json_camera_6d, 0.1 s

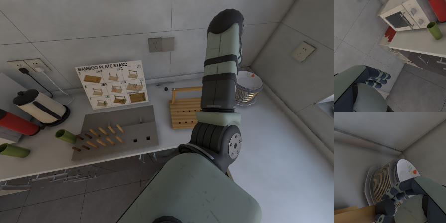R 384 -181 738, 0 55 83, 74 -56 37, 21, tips 12 22 104, 20 56 105, 5 57 105, -9 34 49. L -571 332 195, -1 55 83, 99 10 -6, 81, tips 13 10 103, 18 -89 104, 3 -89 105, -11 -90 102. Base. Head -48 56. Camera 1501, 0 -55 -83
{"right": {"position": [0.384, -0.181, 0.738], "rotation": [-0.670, -0.619, 0.410, 0.742, -0.557, 0.373], "gripper": 0.021, "thumb": [0.012, 0.022, 0.104], "index": [0.020, 0.056, 0.105], "middle": [0.005, 0.057, 0.105], "ring": [-0.009, 0.034, 0.049]}, "left": {"position": [-0.571, 0.332, 0.195], "rotation": [0.117, -0.829, 0.547, 0.993, 0.101, -0.058], "gripper": 0.081, "thumb": [0.013, 0.010, 0.103], "index": [0.018, -0.089, 0.104], "middle": [0.003, -0.089, 0.105], "ring": [-0.011, -0.090, 0.102]}, "base": [0.000, 0.000, 0.000], "head": [-0.837, 0.986]}

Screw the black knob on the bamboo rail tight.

{"right": {"position": [0.385, -0.182, 0.738], "rotation": [-0.267, -0.803, 0.533, 0.964, -0.220, 0.152], "gripper": 0.007, "thumb": [0.014, 0.035, 0.101], "index": [0.019, 0.049, 0.103], "middle": [0.005, 0.050, 0.103], "ring": [-0.009, 0.035, 0.047]}, "left": {"position": [-0.571, 0.332, 0.195], "rotation": [0.117, -0.829, 0.547, 0.993, 0.101, -0.058], "gripper": 0.081, "thumb": [0.013, 0.010, 0.103], "index": [0.018, -0.089, 0.104], "middle": [0.003, -0.089, 0.105], "ring": [-0.011, -0.090, 0.102]}, "base": [0.000, 0.000, 0.000], "head": [-0.835, 0.986]}
